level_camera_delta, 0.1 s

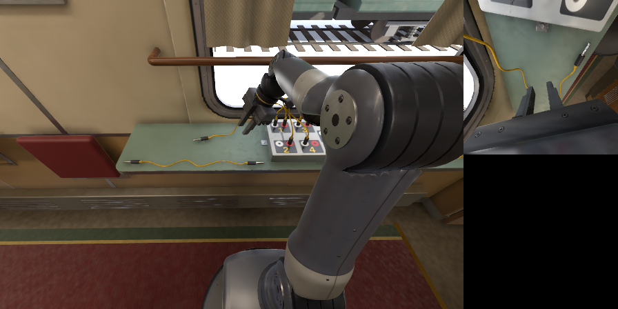R 41 421 480, -42 91 6, 39 24 -89, 26. Base. Head 0 50. Camera 521, 0 76 65, 100 0 0

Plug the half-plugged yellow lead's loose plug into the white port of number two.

R486505506491509514500
